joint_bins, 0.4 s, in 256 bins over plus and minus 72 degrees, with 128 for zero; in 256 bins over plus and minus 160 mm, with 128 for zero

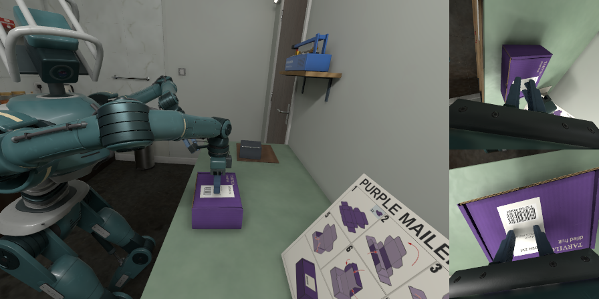R joints 108 11 -112 76 -67 77 57, 512 -23 96, 0 1 -100, -4 100 1, 36. L joints 121 52 -108 133 -101 61 -5, 419 115 176, 51 -28 -81, 85 3 52, 14. Torso joints 321. Base. Camera 516 -637 469, 3 93 -36, 100 -1 5

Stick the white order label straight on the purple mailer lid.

127 129 127 132 126 125 131 83 128 128 128 128 128 128 128 33 128 128 128 128
